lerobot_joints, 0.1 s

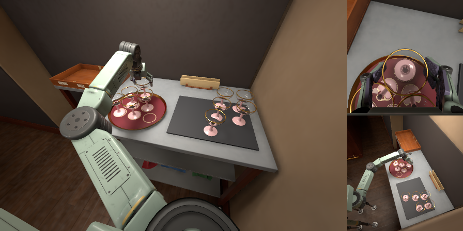R joints -71 96 76 65 98 77 -15, 830 434 119, 46 17 -87, 34 -94 0, 89. Torso joints 574. Camera 234 27 508, 68 24 -69, 33 -94 0
{"j1.pos": -71.3, "j2.pos": 96.1, "j3.pos": 76.1, "j4.pos": 65.5, "j5.pos": 97.6, "j6.pos": 76.6, "j7.pos": -14.7, "grip.pos": 74, "t1.pos": 574.2}

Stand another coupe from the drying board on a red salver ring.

{"j1.pos": -71.6, "j2.pos": 95.7, "j3.pos": 76.3, "j4.pos": 66.0, "j5.pos": 97.8, "j6.pos": 76.3, "j7.pos": -14.7, "grip.pos": 72, "t1.pos": 574.2}
